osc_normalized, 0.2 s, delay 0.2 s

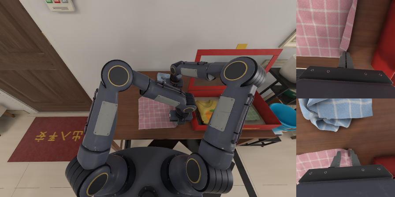R 551 -169 22, 4 0 -100, 0 -100 0, 30. L 313 -170 22, 0 0 -100, 1 -100 0, 2. Base. Head 0 54. Camera 46 -1 650, 58 0 -81, 0 -100 0

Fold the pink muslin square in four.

[-0.006, 0.009, 0.101, 0.000, 0.000, 0.000, 0.46, 0.000, 0.000, 0.000, 0.000, 0.000, 0.000, 1.00, 0.000, 0.000, 0.000, 0.000, 0.000]
